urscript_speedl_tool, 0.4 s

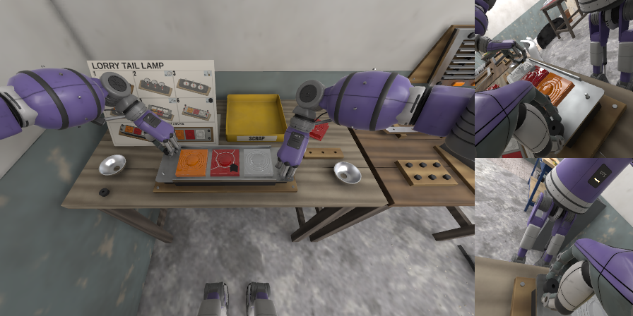R 157 452 277, -1 100 0, -46 0 -89, 19, tips 17 29 124, 24 63 125, 6 62 124, -10 40 61. L -238 453 354, -1 100 0, -94 -1 34, 19, tips 14 -30 123, 24 -63 125, 6 -63 124, -10 -40 62. Base. Head 0 54. Camera 511, 0 81 58, 100 0 0

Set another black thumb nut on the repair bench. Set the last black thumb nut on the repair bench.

speedl(in_tool([0.001, -0.002, -0.002, 0.01, 0.01, -1.85]), a=5) # right
rq_move(245) # right
set_thumb([-0.003, 0.001, 0.000]) # right
set_index([0.000, 0.000, 0.000]) # right
set_middle([0.000, 0.000, 0.000]) # right
set_ring([0.000, 0.001, -0.008]) # right
speedl(in_tool([0.000, 0.001, 0.000, -0.01, 0.00, -1.79]), a=5) # left
rq_move(245) # left
set_thumb([0.000, -0.004, 0.001]) # left
set_index([0.000, 0.003, 0.001]) # left
set_middle([0.000, 0.002, 0.001]) # left
set_ring([0.000, -0.001, -0.007]) # left
set_base([0.000, 0.000, 0.000])
set_head([0.00, 0.00])
